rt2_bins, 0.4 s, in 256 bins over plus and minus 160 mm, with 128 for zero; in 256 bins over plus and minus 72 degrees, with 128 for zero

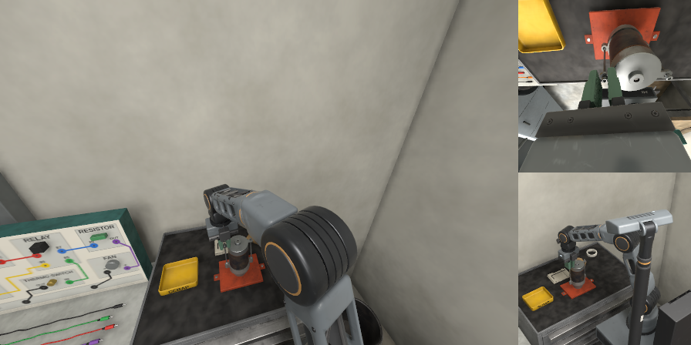R 470 153 182, -1 0 -100, 13 -99 0, 13. Base. Camera 29 143 673, 86 -23 -46, -25 -97 0

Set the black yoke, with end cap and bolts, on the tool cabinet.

0 128 127 132 128 128 128 110 128 128 128
